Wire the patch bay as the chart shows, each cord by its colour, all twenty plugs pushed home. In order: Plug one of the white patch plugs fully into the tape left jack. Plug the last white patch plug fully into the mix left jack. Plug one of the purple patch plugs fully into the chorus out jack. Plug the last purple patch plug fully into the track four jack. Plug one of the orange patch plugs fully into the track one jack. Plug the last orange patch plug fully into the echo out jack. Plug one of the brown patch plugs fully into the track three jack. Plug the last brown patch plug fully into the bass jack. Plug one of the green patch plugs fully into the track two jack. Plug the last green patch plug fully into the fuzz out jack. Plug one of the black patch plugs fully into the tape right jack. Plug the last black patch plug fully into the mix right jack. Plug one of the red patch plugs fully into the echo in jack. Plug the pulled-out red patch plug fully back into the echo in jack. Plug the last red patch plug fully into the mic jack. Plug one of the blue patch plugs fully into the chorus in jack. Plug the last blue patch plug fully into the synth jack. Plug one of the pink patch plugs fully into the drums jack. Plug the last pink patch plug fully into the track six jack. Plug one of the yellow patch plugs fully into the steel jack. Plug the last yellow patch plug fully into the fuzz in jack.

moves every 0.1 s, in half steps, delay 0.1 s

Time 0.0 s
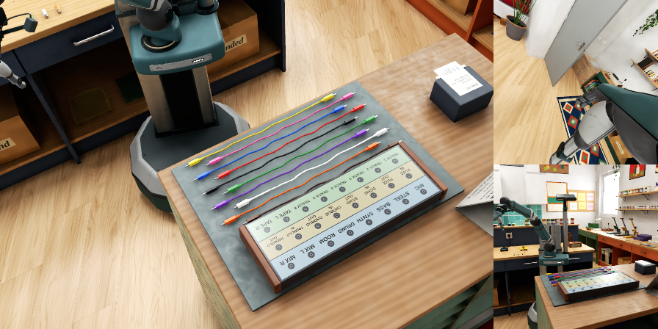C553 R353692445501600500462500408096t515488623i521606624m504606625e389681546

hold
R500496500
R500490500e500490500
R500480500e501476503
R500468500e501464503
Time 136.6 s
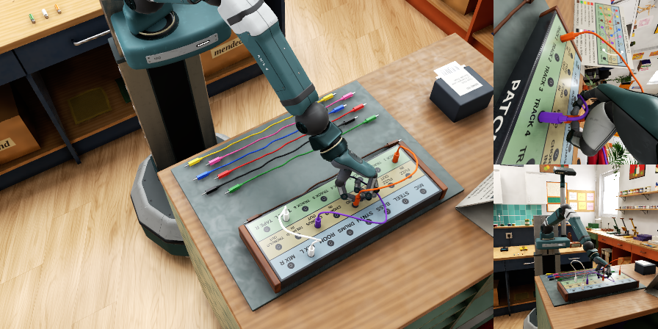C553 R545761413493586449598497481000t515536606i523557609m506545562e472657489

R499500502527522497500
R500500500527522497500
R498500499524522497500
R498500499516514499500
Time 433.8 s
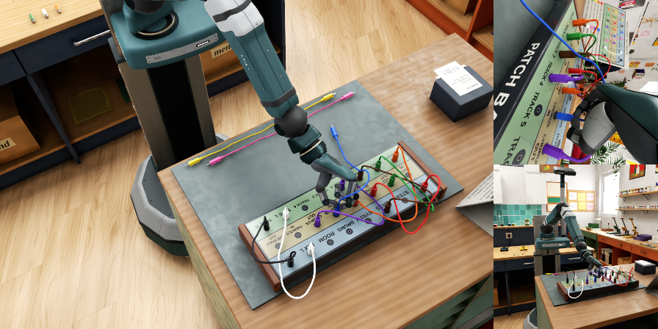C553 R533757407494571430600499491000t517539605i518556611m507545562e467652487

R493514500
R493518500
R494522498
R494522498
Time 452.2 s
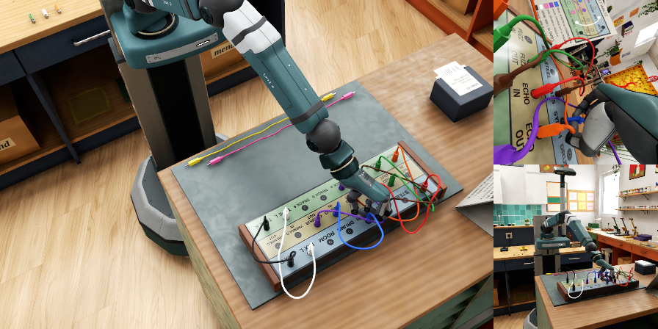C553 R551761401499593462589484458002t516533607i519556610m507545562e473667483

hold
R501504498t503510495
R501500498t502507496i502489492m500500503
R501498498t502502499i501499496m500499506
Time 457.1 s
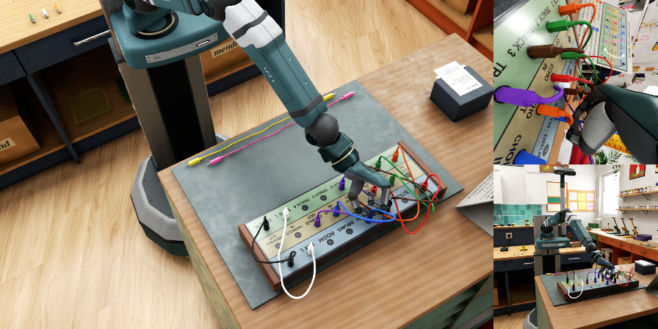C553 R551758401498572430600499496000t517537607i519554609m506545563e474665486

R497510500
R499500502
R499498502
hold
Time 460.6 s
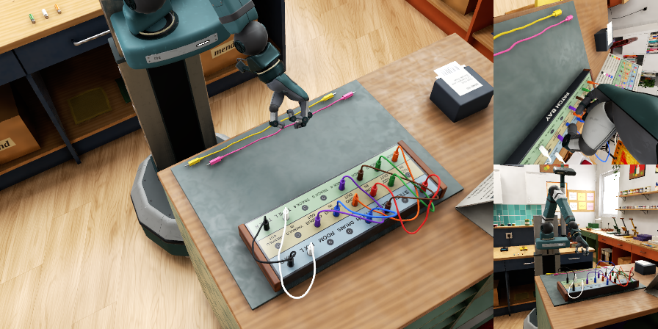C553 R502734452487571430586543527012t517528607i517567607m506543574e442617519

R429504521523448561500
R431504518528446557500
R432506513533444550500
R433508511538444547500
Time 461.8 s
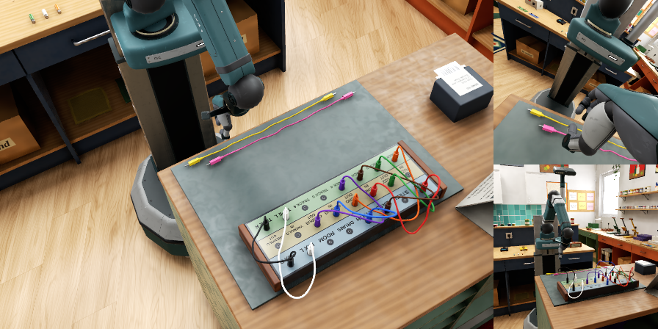C553 R462756463483598491467503594012t517528607i517567607m506543574e452637491

R502570501507494500500
R502544501
hold
R500504500
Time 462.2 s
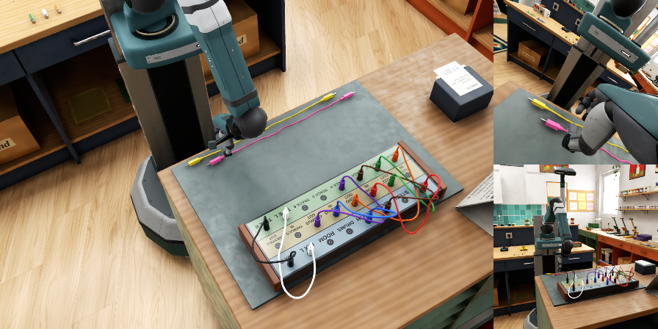C553 R463766464483598494465500594012t517528607i517567607m506543574e455644485

R500500500500500500500
hold
hold
R487524494500504500500
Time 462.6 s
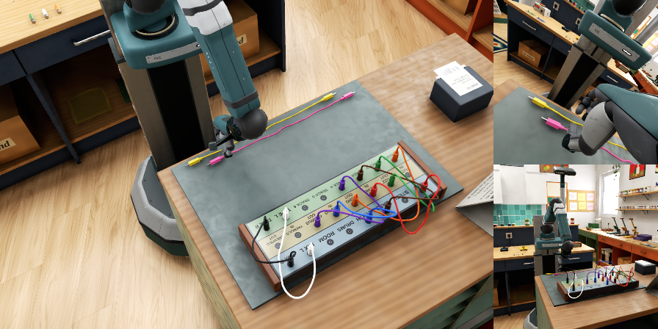C553 R463766464483598494465500594012t517528607i517567607m506543574e456644485

R476546488500508500500
R478552489500508500500
R489544495
R497532500
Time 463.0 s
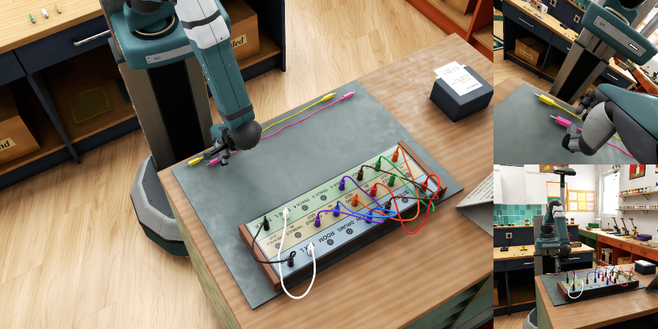C553 R459775462483598495469499595012t517528607i517567607m506543574e455651480

R500524500
R498514499
R498508499
hold
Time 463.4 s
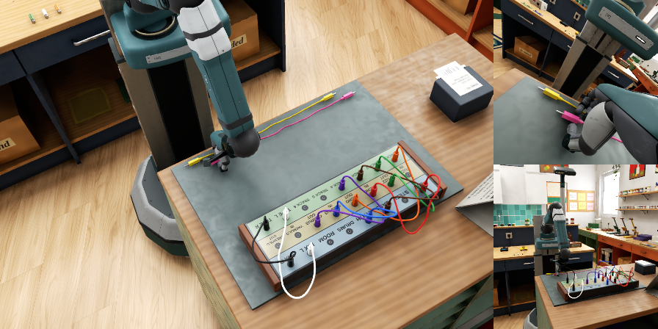C553 R459779462483598495469500595012t517528607i517567607m506543574e456653478

hold
Ri500499500
hold
Rt501504500i501495501
Ri501495500
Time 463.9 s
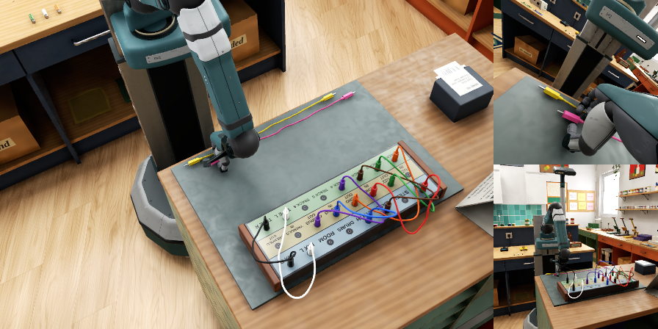C553 R459779462483598495469500595012t517528607i517566608m506543574e456653478

R500502500t501504500i501495500
Ri500495500
Rt500502500i500495500
Ri500495500
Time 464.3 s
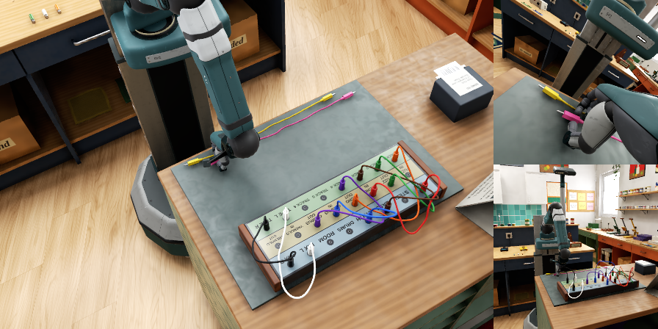C553 R459779462483598495469500595004t518533607i518560608m506543574e456653478

Ri500499499
Rt500503498i501495498m500500499
Rt501507496i502491496m500500497
Rt501510494i502489494
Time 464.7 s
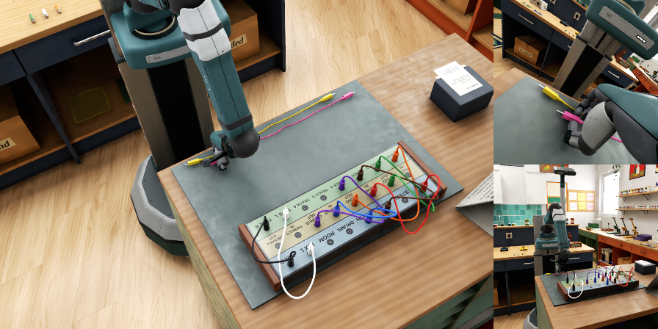C553 R459779462483598495469500595002t518534606i519558608m506543573e456653478

Rt501510495i502489495m500500497
R500502500t500508496i501491496m500500497
Ri501492497m500500497
Rt500505498i501494498m500500497
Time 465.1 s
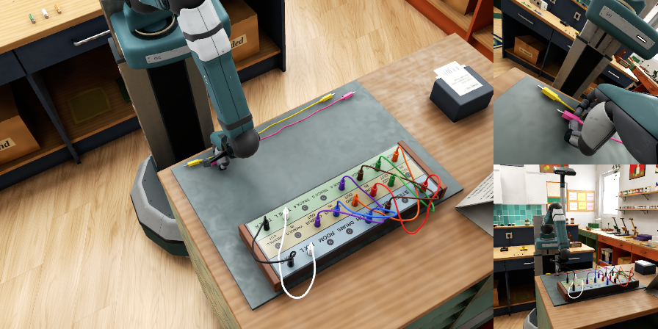C553 R459779462483598495469500595001t518534606i518557607m507543569e456653478

R500500500t500503499i501496499m500501498
R500496500
R500490500m500500501
R500480500t500504498m500500502
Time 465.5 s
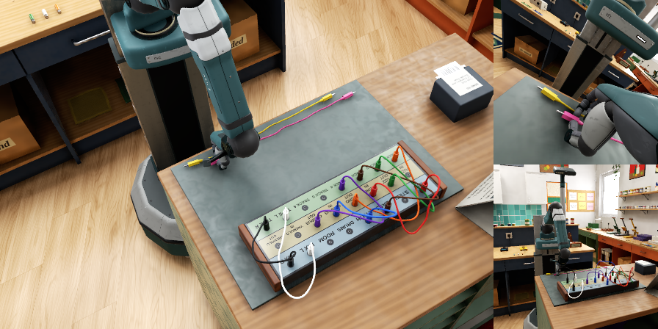C553 R459779462483598495469500595001t518534606i519557608m507544567e456652479

R500472500t500505498i500495497
R500478500
Rt500506498i501494497m500500499
hold
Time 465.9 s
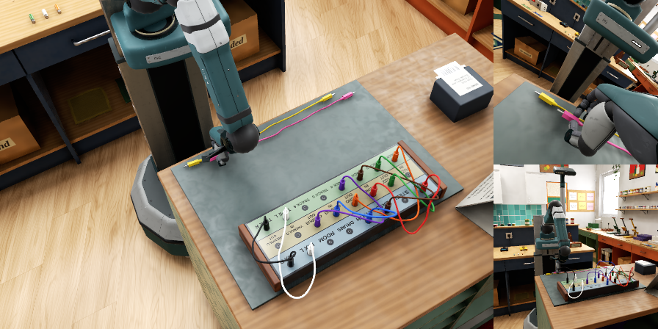C553 R459774462483598495469500595001t518534606i518557608m507544568e455649480

Rt501507497i502493496
R500494500
R499468502493504500500t501508496i502491495m500500498
R499436502487508501500
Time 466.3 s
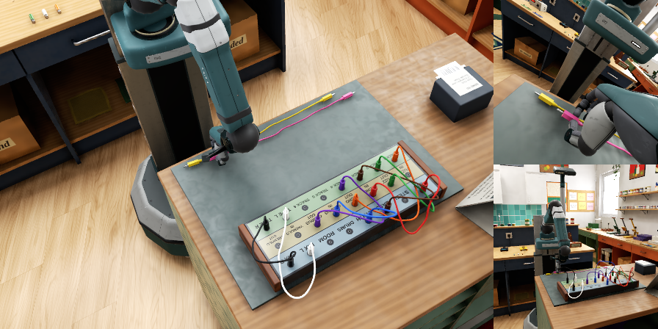C553 R459773462483598494470500595001t518535606i520557608m507544567e454647482

R500406503480512501500t500509495
R503388502476518500500t500510495i500490494m500501498
R515384496462526498500
R529392491453536494500t500511494i501489493
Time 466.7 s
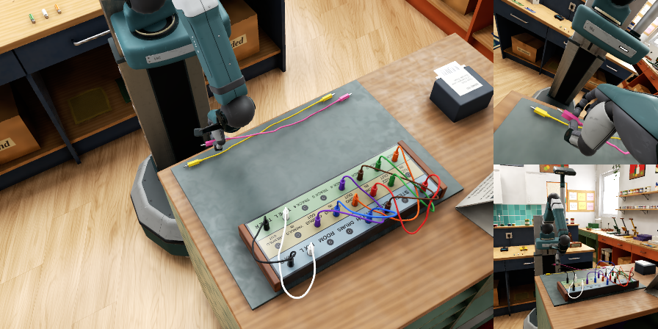C553 R459753461482596480480517597001t518535606i518556608m507545565e446629497

R543418484445542488500
R554446479445546481500
R558468473448550476500
R560480471453552469500m500500499
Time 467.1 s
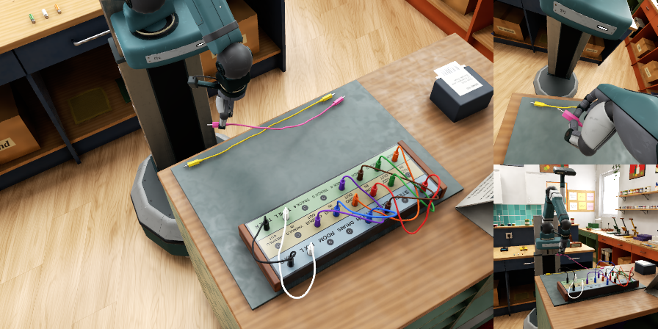C553 R470737457480584450513553584001t518535606i518556608m507545564e440619513

R560488471456552462500
R562494471460550457500
R569496468466550451500
R575498463471548448500
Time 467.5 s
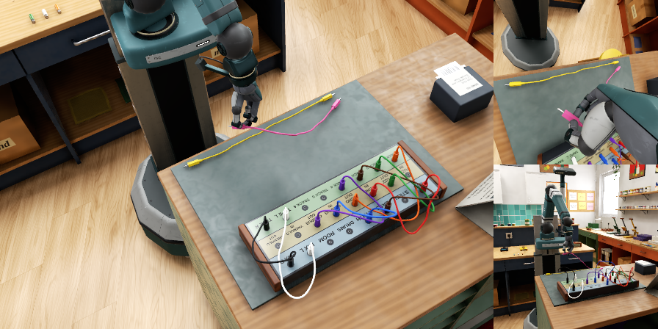C553 R484734449480571433562563547001t518535606i519556608m507545563e438617518

R585500450475546445500
R594504437479542443500
R601508422484532450500
R604512412489524460500
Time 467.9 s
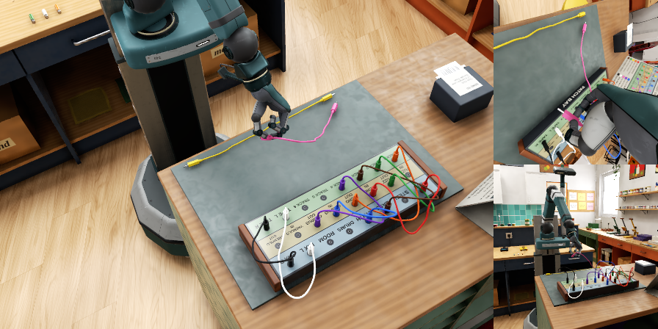C553 R500734437484568428590540518001t518535606i519556608m507545563e445621511

R603516403494514474500
R600518400496508485500
R596522399497504490500
R594526398496502492500
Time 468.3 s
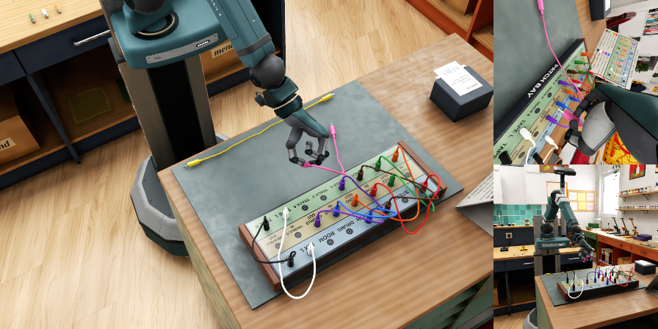C553 R523737414488568428597525507001t518535606i518557608m507545563e457635498

R592534398496502495500
R584544402496502495500
R559562419498502496500
R532572441497502498500
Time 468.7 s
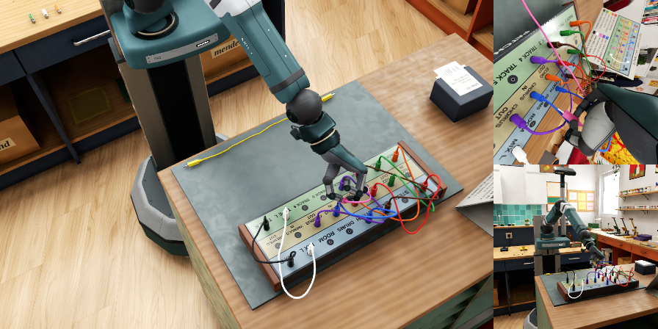C553 R538743396488567427598521504001t518535606i518557608m507545563e468656485

R511568464498502499500
R502556480
R500534490
hold
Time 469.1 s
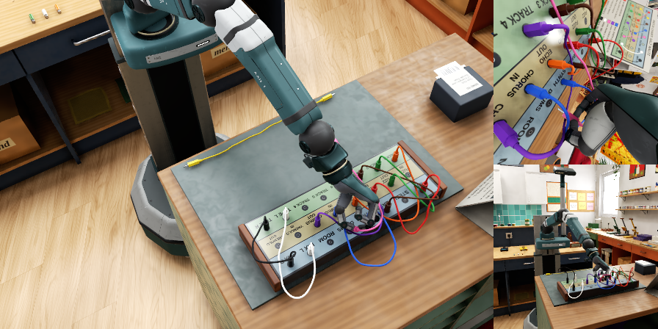C553 R541756389487567427598521503001t518535606i518557608m507545563e470667481

hold
hold
hold
R498502499
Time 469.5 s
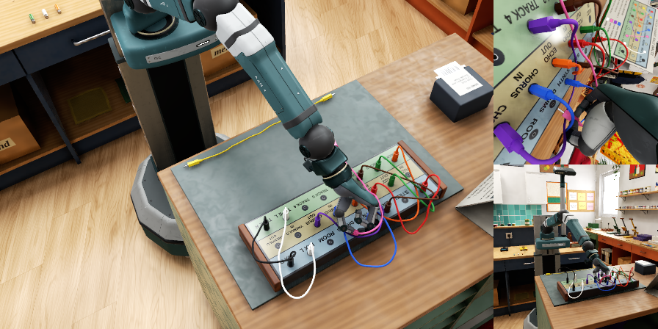C553 R541756389488567427598521503001t518535606i518557608m507545563e470667481

hold
R497502498
hold
hold
hold
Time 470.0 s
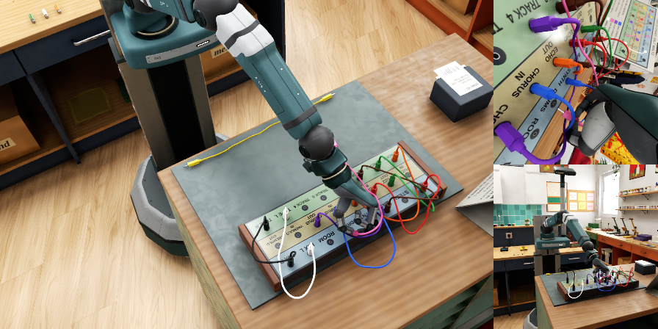C553 R541757389488567427598521503001t518535606i518557608m507545563e470667481

R502506504498498499500
R503512510
R501514508
R500512503
R499512502
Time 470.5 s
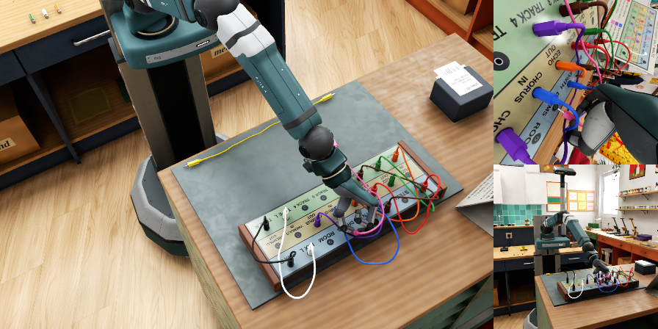C553 R541758390488567426598520503001t518535606i518557608m507545563e471668481

hold
R497506500
hold
hold
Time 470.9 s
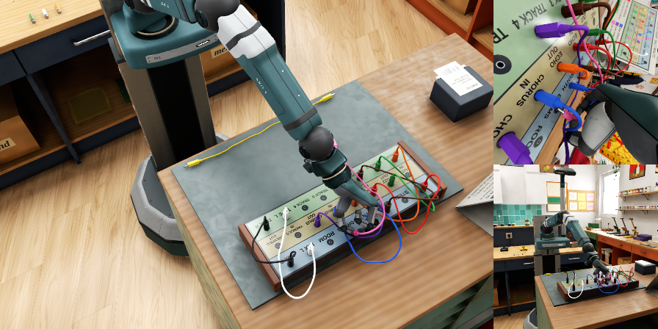C553 R541759390489567426598520503001t518535606i518557608m507545563e471668481

hold
hold
R494504501501506491500
R492504504501514481500
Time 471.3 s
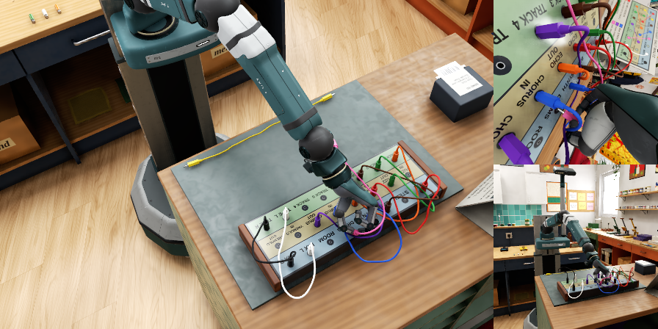C553 R541759391489567427598518501001t517535606i518557608m507545563e471667481

R491504509502516477500
R492502511503516475500
R491502516501516474500
R491504516501514474500
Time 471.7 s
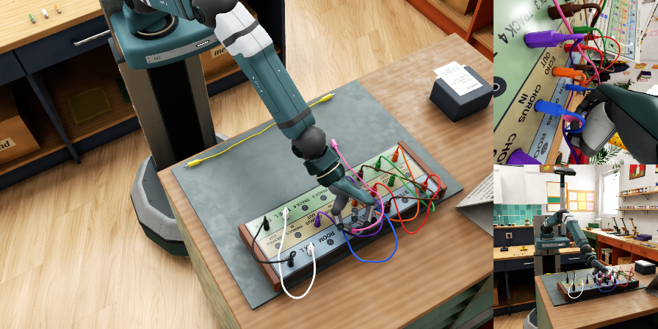C553 R540759392493570429600500490001t515535606i518557609m507545563e470664482

R492508519500512476500
R495510518499510477500
R495514514500506486500
R496516509
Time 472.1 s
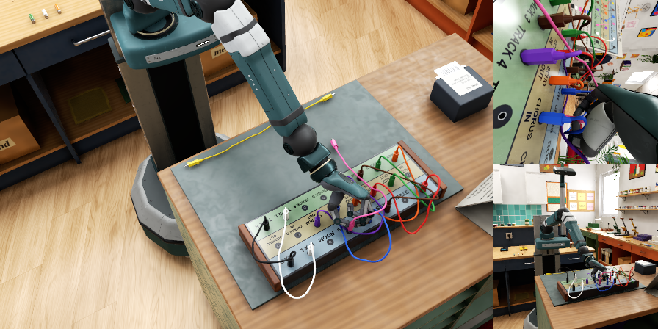C553 R540759395499570429597484484001t513535606i518557609m507545563e470662482

R496518502
R498514496503502500500
R497510493511506498500
R496508495521510498500
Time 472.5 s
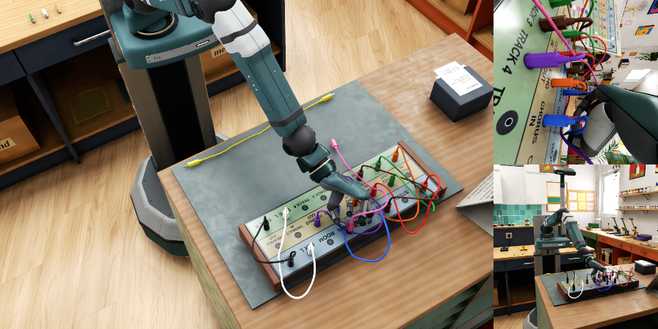C553 R540760396498573432597484481001t513535606i518557609m507545563e470663482

R498504496524512497500
R498504496526514498500
R498504496526514498500
R498504499524514497500
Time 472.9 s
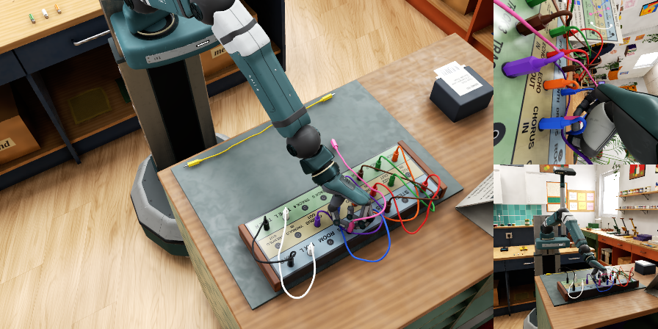C553 R539761395494584446595488470001t514535606i518557609m507545563e469664482

R497502500516510499500
hold
hold
R500504503
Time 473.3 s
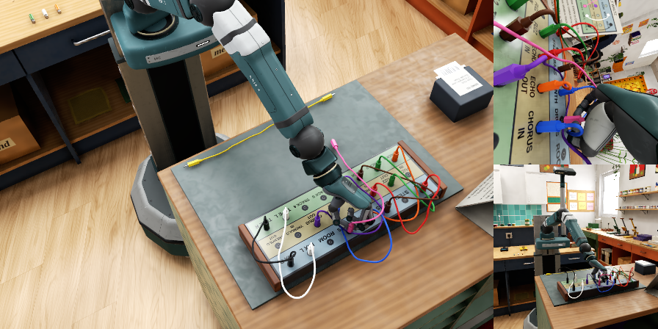C553 R539761395492587452593489465001t514535606i518558609m507545562e469664481

hold
R500500503t504508497i502492495m500500503
R500496503t504501499i501499497m500499506
R500494503t503496502i499505499m500499511
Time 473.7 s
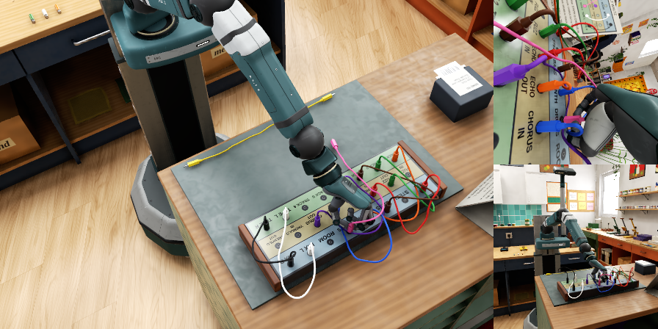C553 R539761395492587452593489465001t515535606i519558609m507544565e469664481

R502492501499498502500t502495502i499505499
R500490500491492506500t501495501m499501508
R500492497483484510500m499501505
R500492497480480515500t501498499m499501504
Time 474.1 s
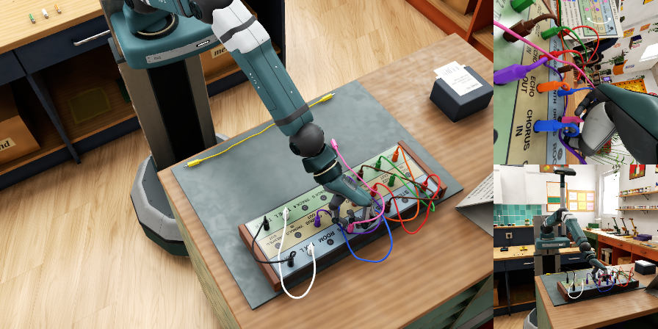C553 R539759395492584446595491472008t518530607i518563608m506543575e469662482

R501494498478480517500m500501503
R501494498477480515500i500499500
R500494497478482514500
R500490497486488510500
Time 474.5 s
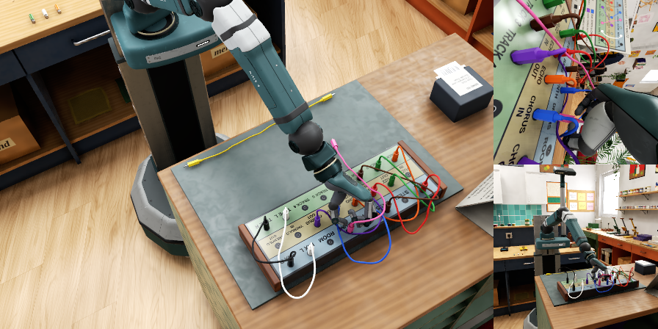C553 R539757394492573432599498487009t518530606i518563608m506544577e469662483

R501488498t500501500m500500499
hold
hold
Rm500500499
